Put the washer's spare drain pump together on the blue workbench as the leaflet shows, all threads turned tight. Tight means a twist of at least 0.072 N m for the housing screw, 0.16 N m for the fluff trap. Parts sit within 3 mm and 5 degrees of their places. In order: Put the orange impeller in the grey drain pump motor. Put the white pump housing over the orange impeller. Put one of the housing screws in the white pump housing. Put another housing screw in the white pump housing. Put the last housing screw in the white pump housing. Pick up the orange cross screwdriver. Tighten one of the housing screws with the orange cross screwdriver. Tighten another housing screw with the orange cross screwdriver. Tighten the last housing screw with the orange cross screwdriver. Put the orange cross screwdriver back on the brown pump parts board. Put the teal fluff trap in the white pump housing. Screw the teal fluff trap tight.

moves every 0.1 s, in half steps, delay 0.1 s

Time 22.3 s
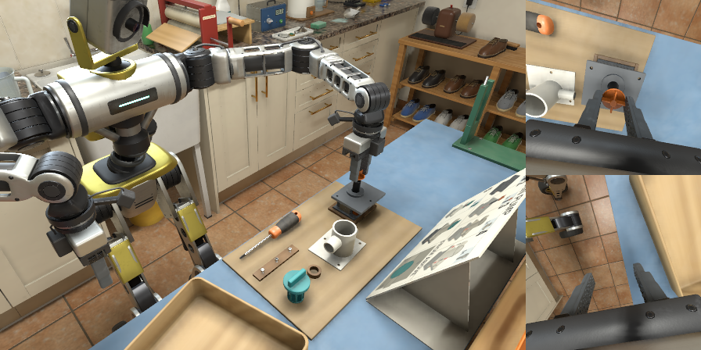C536 R421634359500600500567500425059e350568350 L559642438501600501574499567033e529586504

L500542500
L498538501
L498526501
L500516500500500500527
hold
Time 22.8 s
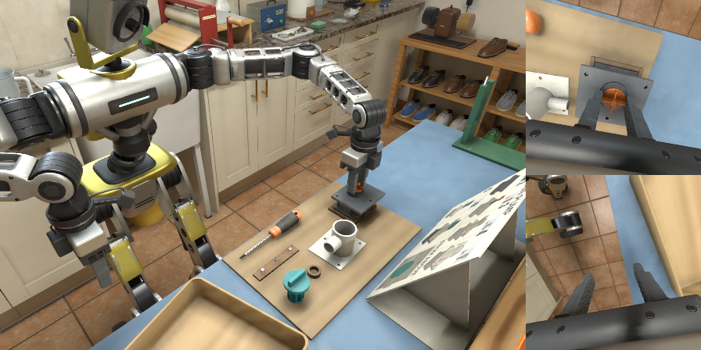C536 R421634359500600500567500425059e350568350 L559652438501600501574499567036e529589503

hold
hold
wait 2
L500490500
L499476498500502500500
L496458491500510500500
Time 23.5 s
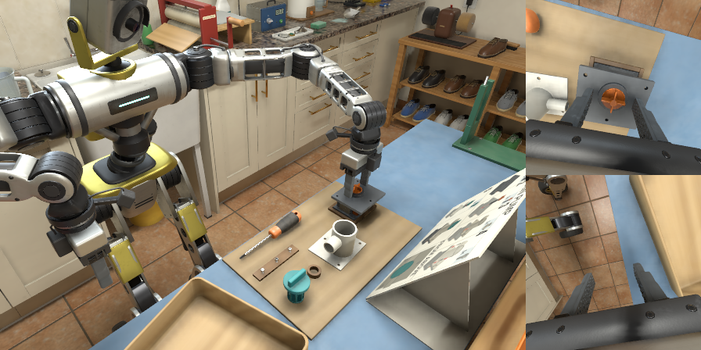C536 R421635359500600500567500425059e350568350 L559652438501600501574499567060e529589503

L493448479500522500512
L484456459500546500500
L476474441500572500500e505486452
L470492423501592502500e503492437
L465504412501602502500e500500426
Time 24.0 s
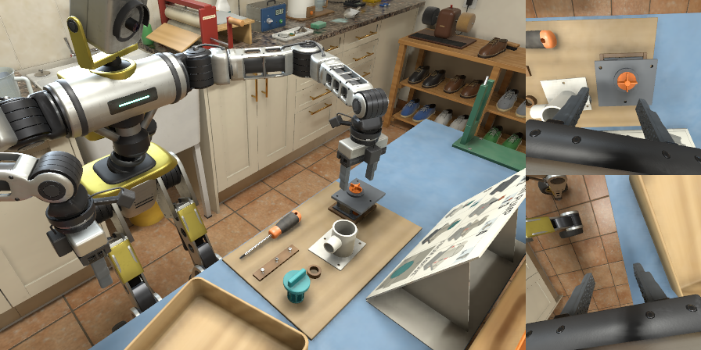C536 R421634359500600500567500425059e350568350 L556642430501600500592499539072e530586497

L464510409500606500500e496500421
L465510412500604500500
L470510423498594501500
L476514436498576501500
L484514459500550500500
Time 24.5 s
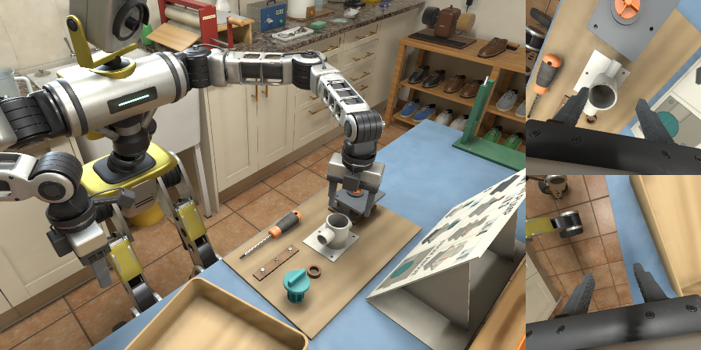C536 R421635359500600500567500425059e350568350 L547644407500600501586500449072e528586477

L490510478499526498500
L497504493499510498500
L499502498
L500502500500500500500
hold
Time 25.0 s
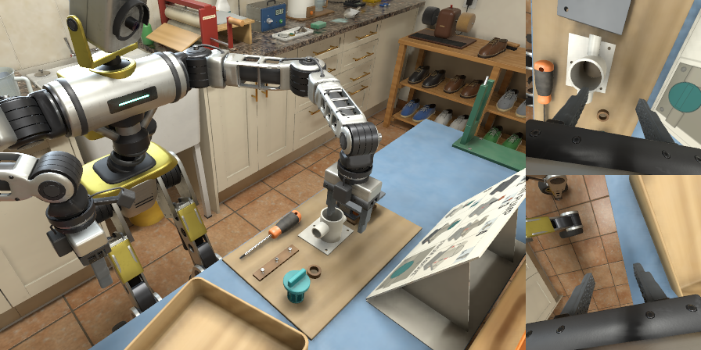C536 R421634359500600500567500425059e350568350 L544646401501600500571500429072e527588471

L501500502
L496496511
L490494522
L485496535
L480502544
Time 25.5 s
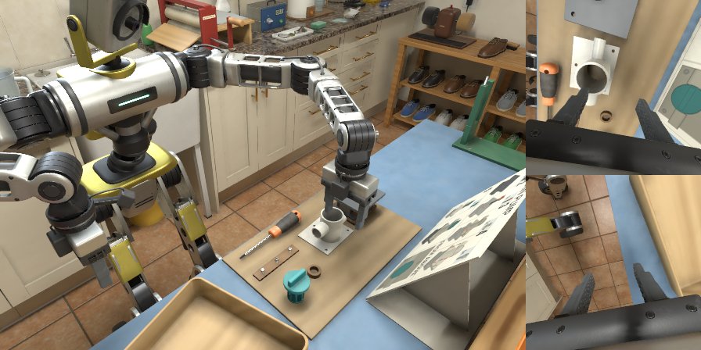C536 R421635359500600500567500425059e350568350 L543645404501600500571500429072e528588474

L482516543
L484530533e506504534
L491540519501500502500
L496538506
L498532501
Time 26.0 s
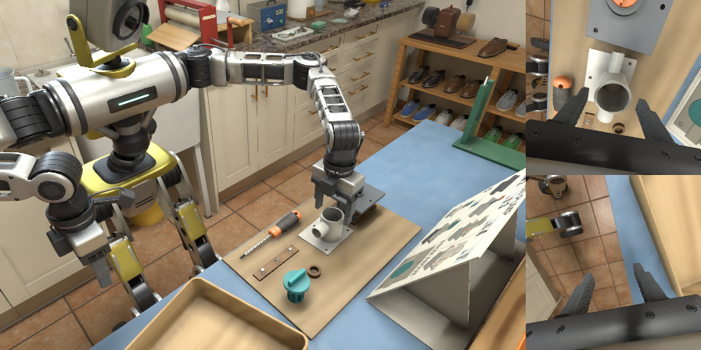C536 R421634359500600500566500425059e350568350 L539652413500600500571500429072e530589484

L500520500
hold
hold
L500500500500500500460
L500500500500500500460
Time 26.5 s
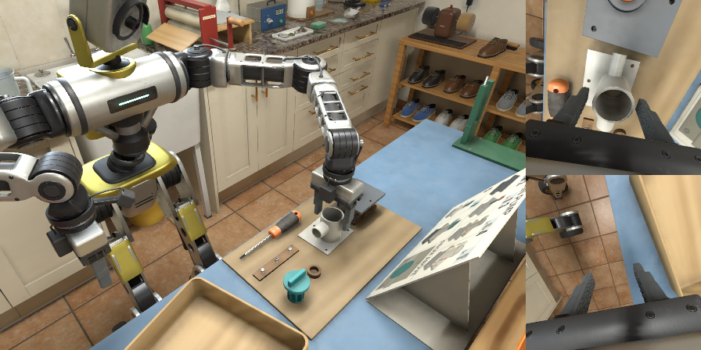C536 R421635359500600500567500425059e350568350 L539656413500600500571500429067e530591484

L500500500500500500460
L500500500500500500490
L500500500500500500490
L500500500500500500490
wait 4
L500490500
L500476500
L502452499
L500432500500498500500
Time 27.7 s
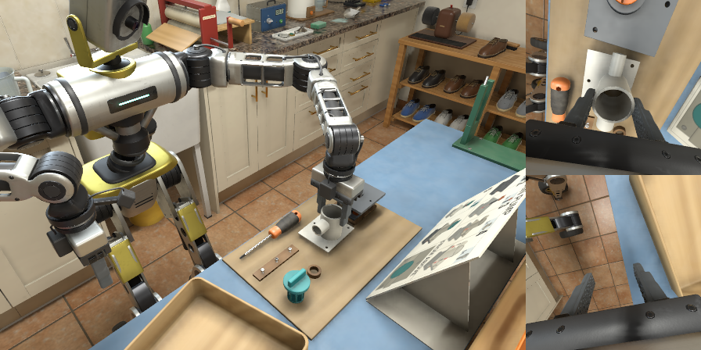C536 R421635359500600500567500425059e350568350 L539650413500600500571500429055e530589484

L503424503500484500500
L510430507500466500500
L518450512500440500500e500476509
L523470518500420500500e500480511
L527486521501406502500e500490515
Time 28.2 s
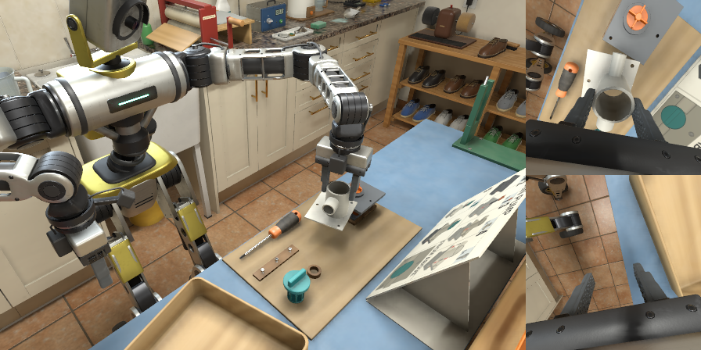C536 R421634359500600500567500425059e350567350 L542635415500600500593500464055e530583486

L529492522500400500500e500494515
L529494522500398500500
L529492522500398500500
L529492522500396500500
L529494522500396500500
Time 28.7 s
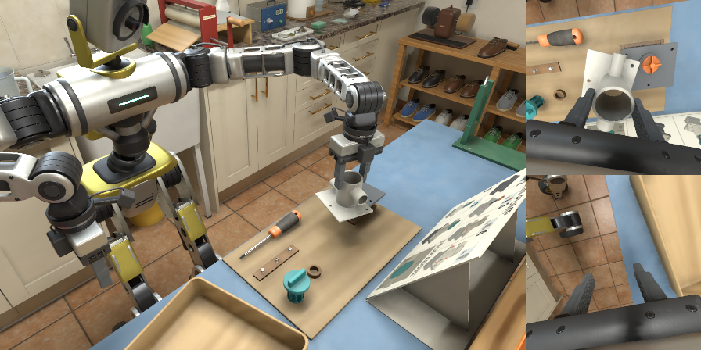C536 R421634359500600500567500425059e350568350 L550633421500600500584500555055e530582490

L529494522500396500500e500494511
L530494524500396500500e500492511
L529492522500396500500e500492509
L529494522500398500500e500494509
L529492522500398500500
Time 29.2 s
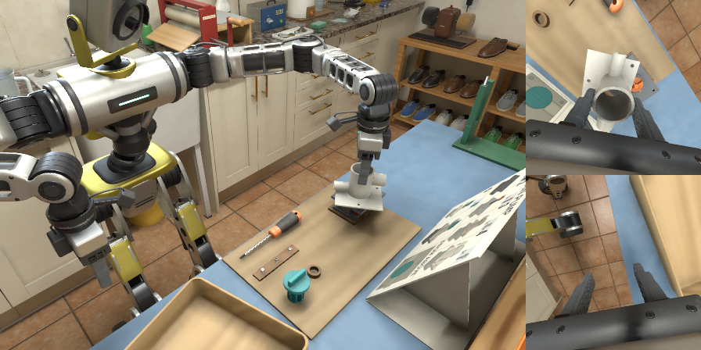C536 R421635359500600500567500425059e350568350 L558632427500600500512500599055e530581493

L529494522500400500500
L526500519500412500500
L519504513502428499500
L513506510502454499500
L506506504500476500500
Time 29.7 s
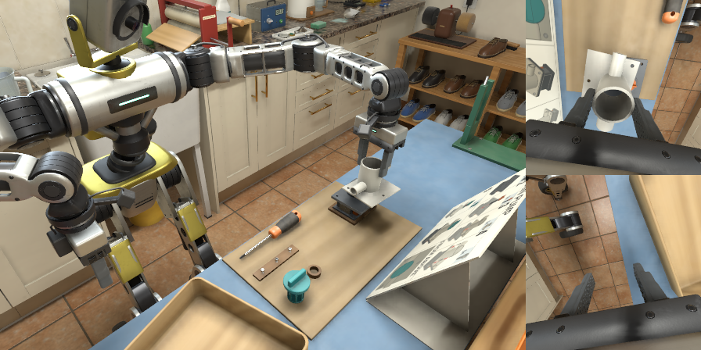C536 R421635359500600500567500425059e350568350 L564632432500600500436500577055e530581495

hold
hold
L500498500499500498500
hold
L500500500500500500500
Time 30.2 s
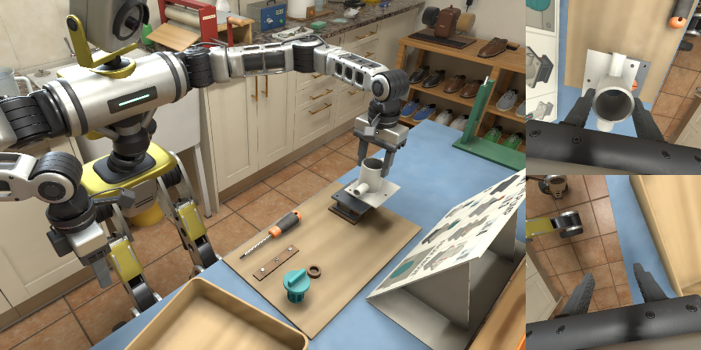C536 R421635359500600500567500425059e350568350 L565632432500600500432500574055e530582495

hold
L498500501
L495500504
L491500510
L484502518
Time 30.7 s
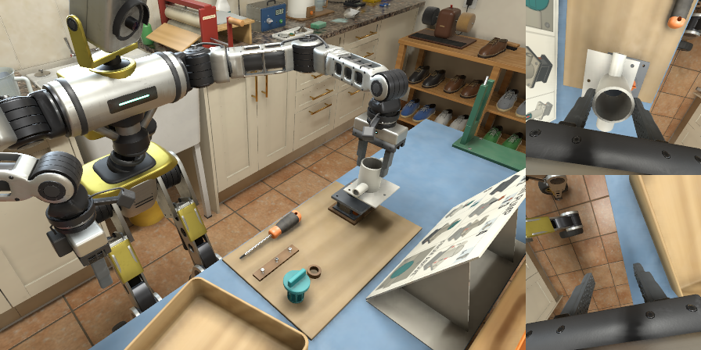C536 R421635359500600500567500425059e350568350 L564632432500600500432500574055e530582495

L477506523
L477514523
L483520521e497504528
L489526514e498502516
L494528505499498503500
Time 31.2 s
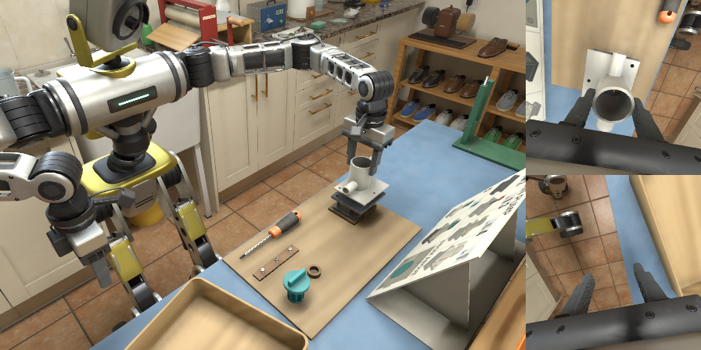C536 R421634359500600500567500425059e350567350 L559636438500600500432500574055e529583503

L498524501
L500518500500500500500
L501514502
L500508500
L500504500
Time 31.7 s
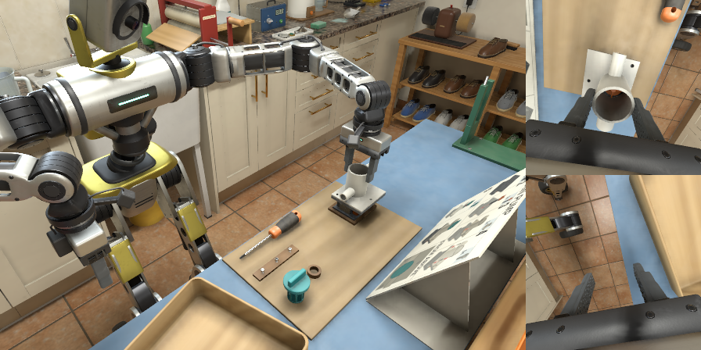C536 R421634359500600500567500425059e350567350 L559641438500600500432500573055e529585504

L500502500
hold
hold
L500502500500500500525
hold
hold
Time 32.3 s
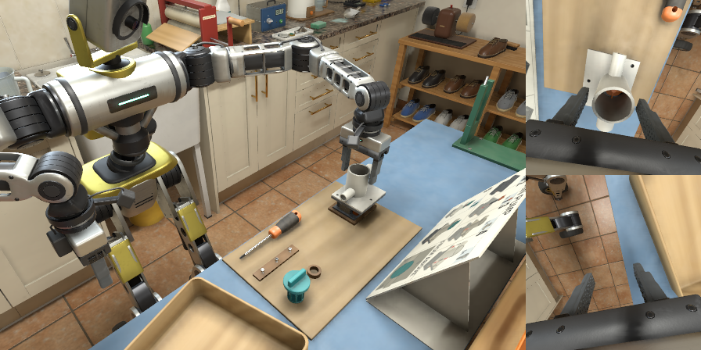C536 R421635359500600500567500425059e350567350 L559641438500600499432500573080e529585504

hold
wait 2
L500490500
L499480498
L496464495500504500500
L487456490500510500460
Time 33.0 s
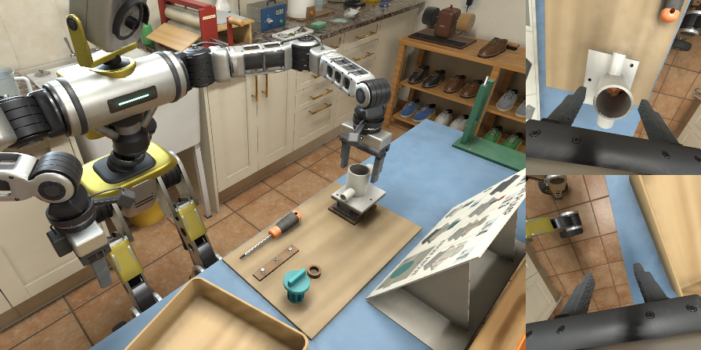C536 R421634359500600500567500425059e350567350 L559637438500600500433500574080e529583504

L472464475500520500460
L454484461500532500463
L439506446500544500500e503494468
L427526438500552500500
L423534436500556500500
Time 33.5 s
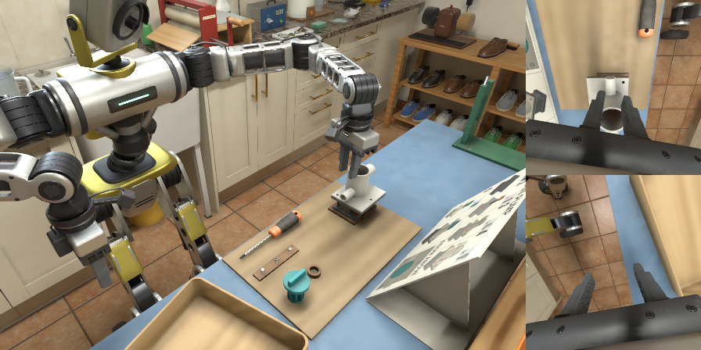C536 R421635359500600500567500425059e350568350 L547634429500600500456500590026e530582500

L423536436500556500500
L422536434500554500500
L422536434500554500500e497510434
L422536434500556500500e492508429
L423534436500556500500e489508431
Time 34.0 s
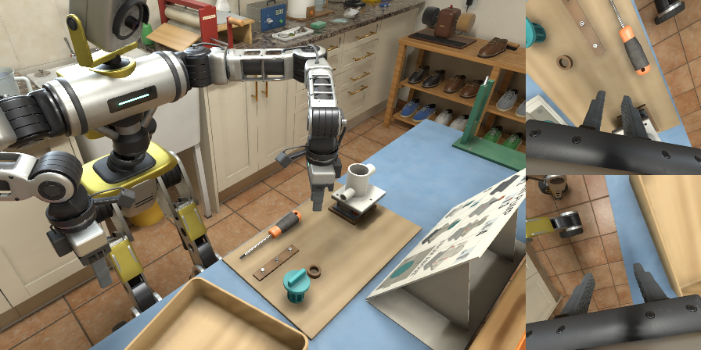C536 R421634359500600500567500425059e350567350 L526644411500600500506500600026e530585485

L423534436501556502500
L423534436500554500500
L422536434498554501500
L426534437498554501500
L437532447500546500500
